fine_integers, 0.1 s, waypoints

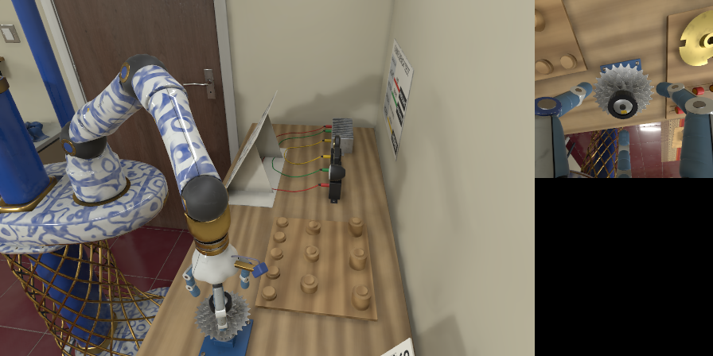R 457 -387 969, 0 0 -100, -77 -64 0, 100, tips 0 -58 147, 51 30 146, -50 29 147. Base. Camera 572 -838 1553, -2 84 -55, 100 0 -3
45690,-38664,96888,28455,-13262,-58,10025,0,-5798,14683,5063,2957,14623,-4989,2910,14681,0,0,0

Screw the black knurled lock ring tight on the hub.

45690,-38664,99388,28412,-13313,-43,10125,0,-5865,14677,5136,2980,14608,-4982,2914,14664,1,18,0
